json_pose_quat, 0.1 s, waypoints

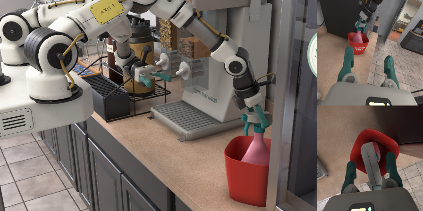R 603 -311 252, 37 -9 -92, -24 -97 0, 71. L 464 30 298, 17 -98 -12, -98 -17 1, 72. Camera -171 -1146 742, 44 82 -37, 87 -48 -3
{"right": {"position": [0.603, -0.311, 0.252], "rotation": [0.025, 0.974, -0.118, 0.193], "gripper": 0.071}, "left": {"position": [0.464, 0.030, 0.298], "rotation": [0.428, 0.575, -0.479, 0.507], "gripper": 0.072}}

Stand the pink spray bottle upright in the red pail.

{"right": {"position": [0.589, -0.308, 0.283], "rotation": [0.022, 0.974, -0.115, 0.193]}, "left": {"position": [0.465, 0.031, 0.299], "rotation": [0.428, 0.576, -0.477, 0.508]}}
